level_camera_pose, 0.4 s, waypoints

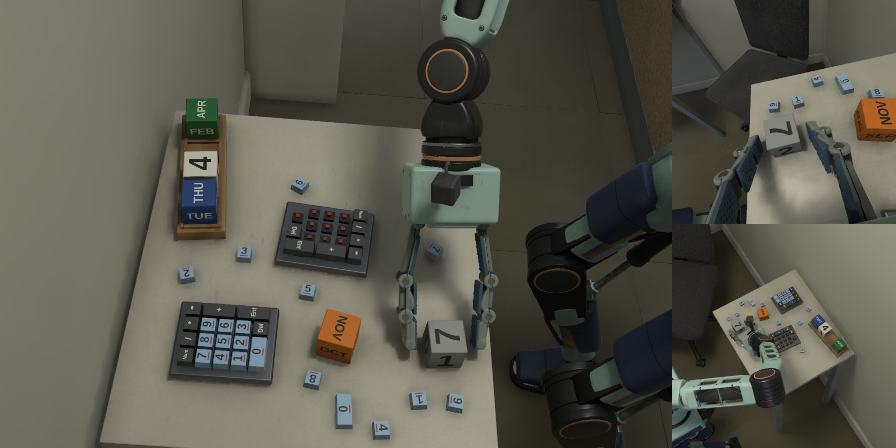R 170 769 413, 3 70 -71, -100 0 -4, 64. Camera 800, 5 81 58, 100 -6 0
R543692353503570429400500496064

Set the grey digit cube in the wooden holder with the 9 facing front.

R543692353503571429400501496031
